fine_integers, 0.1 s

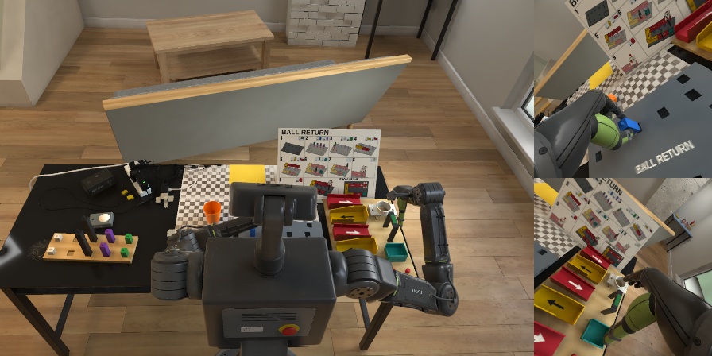R 403 -473 222, -2 0 -100, 100 1 -2, 96, tips 15 -12 123, 21 106 124, 4 106 125, -13 107 122, -28 104 102. L 451 -55 78, 0 1 -100, -100 0 0, 7, tips 16 -31 124, 15 -60 126, 7 -45 63, -10 -43 55, -22 -42 51. Base. Camera -448 56 1247, 70 -6 -71, -4 -100 5
40318,-47319,22190,-22019,-22190,159,9600,1502,-1210,12305,2109,10571,12422,396,10638,12530,-1254,10678,12160,-2816,10443,10219,45138,-5507,7755,-22165,22244,96,678,1596,-3060,12432,1542,-6024,12600,680,-4452,6283,-1006,-4327,5546,-2192,-4157,5071,0,0,0

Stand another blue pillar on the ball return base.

40325,-47320,22187,-22030,-22199,161,9600,1492,-1200,12307,2112,10562,12425,393,10631,12533,-1256,10666,12164,-2816,10434,10224,45312,-5479,7344,-22002,22419,339,0,1668,-4457,12037,1854,-4478,12065,677,-4458,6281,-1019,-4356,5524,-2158,-4154,5073,14,5,4
